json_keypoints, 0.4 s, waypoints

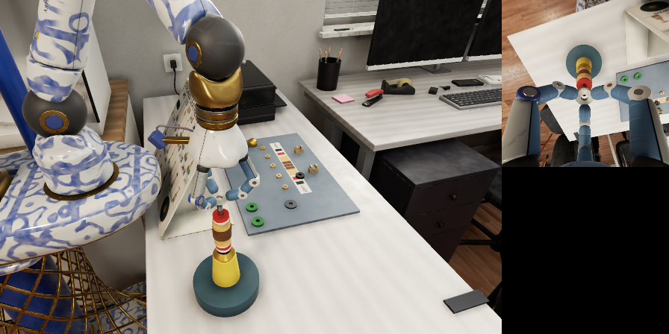R 338 -254 251, -5 3 -100, 70 71 -1, 23, tips 0 -20 132, 16 8 132, -18 9 132. Base. Camera 284 -670 607, 21 79 -57, 96 -27 -1
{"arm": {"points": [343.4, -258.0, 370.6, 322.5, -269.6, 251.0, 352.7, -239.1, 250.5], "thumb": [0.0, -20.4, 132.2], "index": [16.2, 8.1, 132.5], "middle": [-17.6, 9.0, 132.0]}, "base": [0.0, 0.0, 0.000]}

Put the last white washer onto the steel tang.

{"arm": {"points": [343.0, -257.9, 346.4, 327.4, -264.6, 226.8, 347.4, -244.4, 226.4], "thumb": [0.0, -18.4, 131.2], "index": [13.4, 6.8, 131.2], "middle": [-14.8, 6.8, 130.4]}, "base": [0.1, 0.0, 0.001]}
